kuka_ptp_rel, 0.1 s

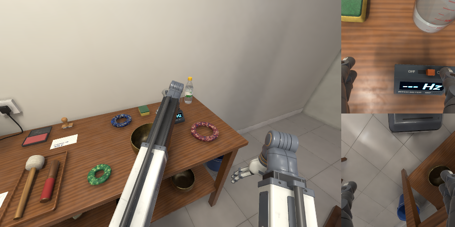R joints 0 113 4 0 -113 -90, 442 -170 36, 0 0 -100, 0 100 0, 126, tips 0 -75 146, 12 74 147, -12 74 147. L joints 7 107 220 -17 -84 126, 743 325 82, 34 33 -88, 70 -71 0, 126, tips 0 75 145, 12 -74 147, -12 -74 147. Torso joints 466. Camera 43 32 594, 76 30 -57, 37 -93 0

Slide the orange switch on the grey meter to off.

L: PTP_REL {A1 0.23, A2 0.03, A3 -1.3, A4 0.09, A5 0.03, A6 -0.22}
